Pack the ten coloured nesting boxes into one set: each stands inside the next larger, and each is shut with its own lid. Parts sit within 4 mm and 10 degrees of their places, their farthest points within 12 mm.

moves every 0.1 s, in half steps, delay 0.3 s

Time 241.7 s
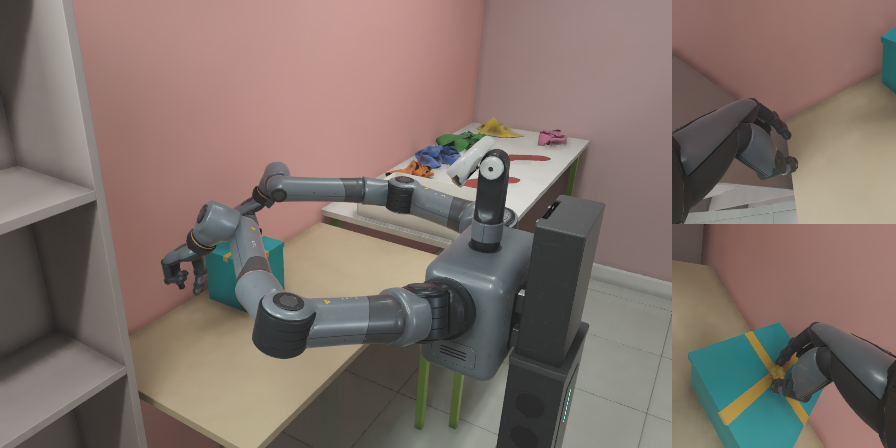C525 R432696637501600501401501511010t516527624i525564625m506543569r487541561e545656628 L414680545500600500594501466016t517476624i526431625m506457575r487460566e478645455

Rt501498500m500500503r500499503
Rm500500505r500499504
Rr500499504
Rm500500503
Rr500500502
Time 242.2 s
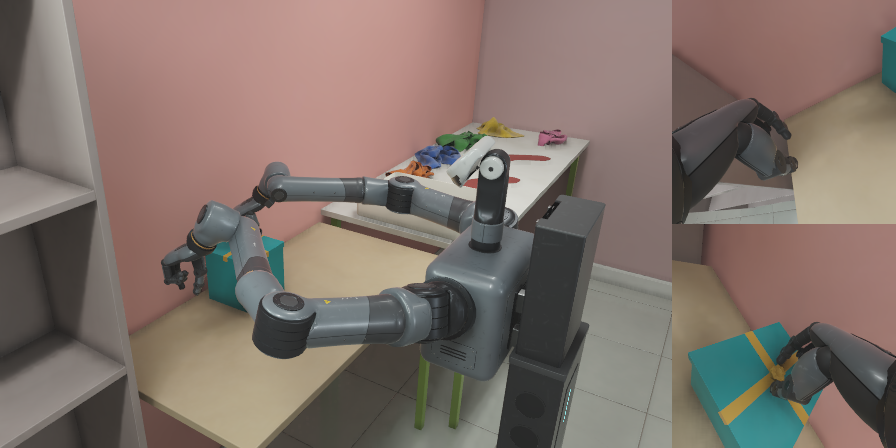C525 R432696637501600501401501511016t517523624i525569625m506543570r487541562e545656628 L415680545500600500594500466016t517476624i526431625m506457575r487460566e478645455

R502496501t500499500i500501500
R507480500t500493500i501507500
R515460498t500487500i501512500
R539446498t500483500i502516500
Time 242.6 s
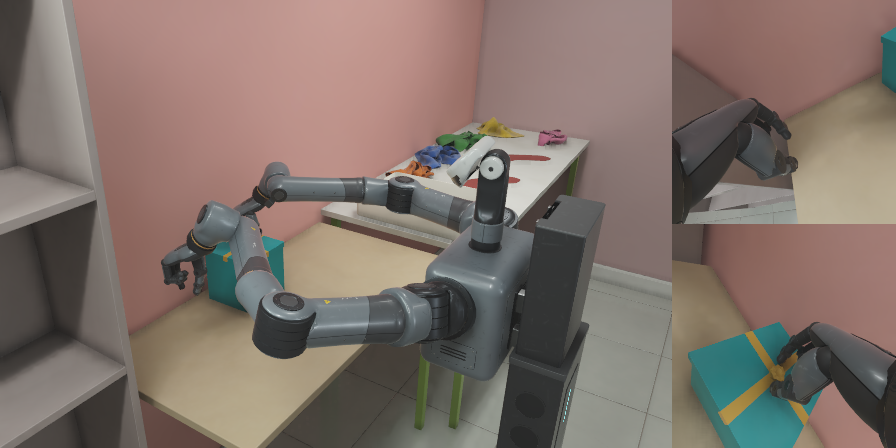C525 R432696637501600501401501511017t517523624i526570625m506543574r487540566e545656628 L415680545500600500594501466016t517476624i526431625m506457575r487460566e478645455

R564442495t500482500i502517500
R586446495t500482500i502517500
R598456495t500483498i502516499e591480559
R603466494t500487498i501512498e595482552
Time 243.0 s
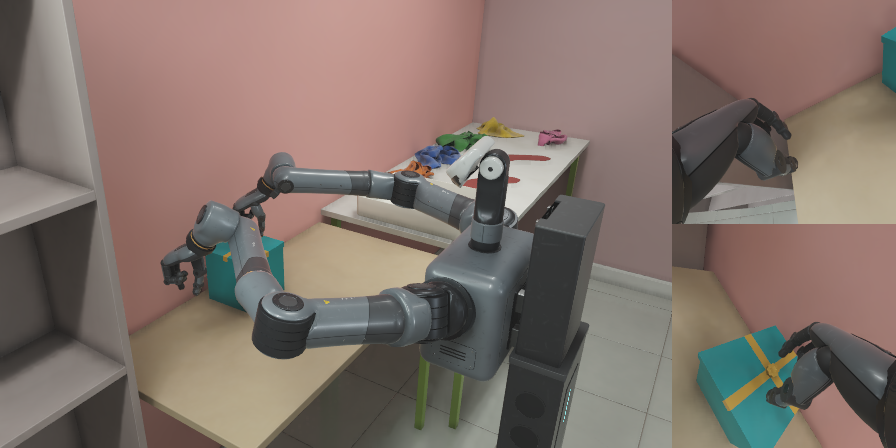C525 R438687636501600501401501511038t517509624i527584626m506543575r487540567e549653632 L414680545500600500594500466016t517476624i526431625m506457575r487460566e478645455

R601470493e589482542
R591474493
R577480494
R557486496
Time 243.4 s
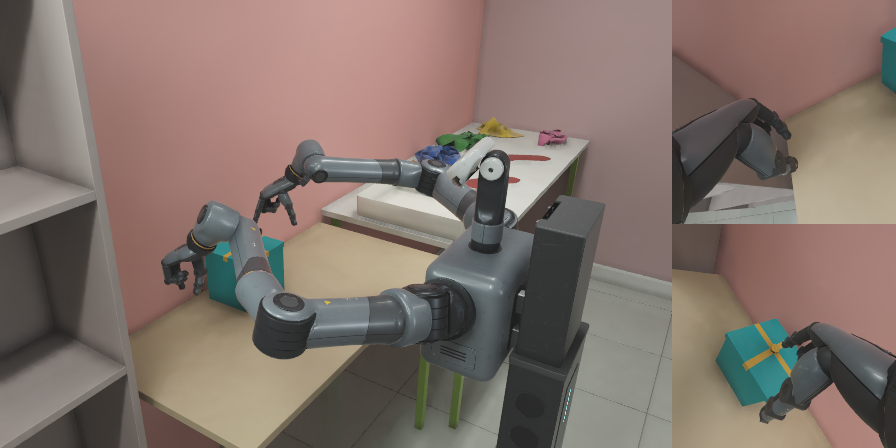C525 R458679635500600501401500511068t517489622i529604624m506543575r487540567e568649644 L415680545500600500594500466016t517476624i526431625m506457575r487460566e478645455

R540490497
R520494498
hold
R500500500
